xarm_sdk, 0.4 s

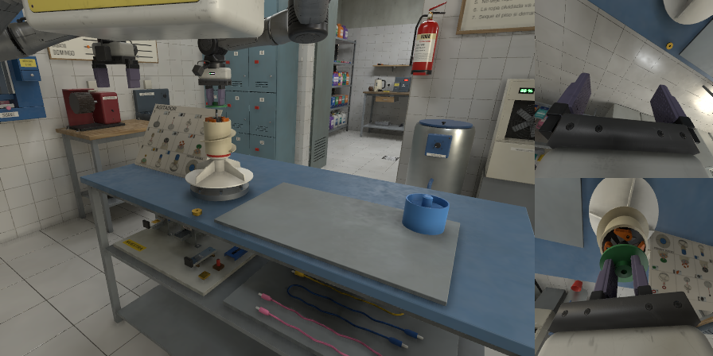R 493 146 317, 0 0 -100, -14 99 0, 24. L 289 344 375, 0 0 -100, 0 -100 0, 94. Base. Camera -438 -314 404, 90 27 -33, 29 -96 1
right.set_servo_cartesian([493.5, 146.1, 316.7, 179.9, -0.2, -171.8])
right.set_gripper_position(221)
left.set_servo_cartesian([289.0, 344.0, 375.1, 180.0, 0.1, 0.0])
left.set_gripper_position(850)
base.move(0.0, 0.0, 0.0)

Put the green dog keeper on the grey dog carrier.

right.set_servo_cartesian([493.0, 146.1, 310.6, 179.9, -0.3, -171.9])
right.set_gripper_position(168)
left.set_servo_cartesian([289.2, 344.4, 375.2, 180.0, 0.1, 0.0])
base.move(0.0, 0.1, 0.0)
